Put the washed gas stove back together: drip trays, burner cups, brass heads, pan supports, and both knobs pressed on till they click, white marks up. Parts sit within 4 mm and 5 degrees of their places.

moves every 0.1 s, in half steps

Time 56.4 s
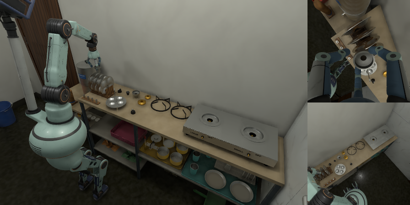C535 R378654607494599512600507498056t500468645i533516646m466517646e366558521

hold
hold
hold
hold
B500498500
B500497500
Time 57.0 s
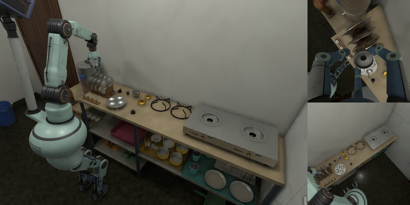C535 R378654607494599512600507498056t500468645i533516646m466517646e366558521

B500496500
B500495500
B500494500
B500493500
B500492500
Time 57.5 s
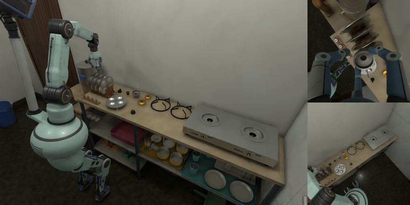C535 R381654605494599512600507498056t500468645i533516646m466517646e368558520

B500491500
B500491499
B500491499
B500490500
B500490500
